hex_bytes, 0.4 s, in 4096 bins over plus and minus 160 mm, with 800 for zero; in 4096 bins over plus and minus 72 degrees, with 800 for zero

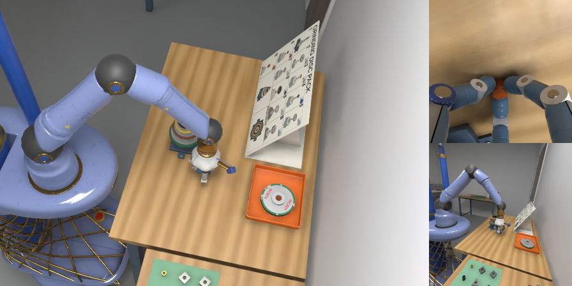R 76 1386 718, 0 100 0, -88 0 -47, 12, tips 0 -15 146, 11 6 146, -13 8 146. Base. Camera 1402, 7 86 51, 100 -8 0

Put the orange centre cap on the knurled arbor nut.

7FF802603800800800FFF8008008008008008007F1805800800800800
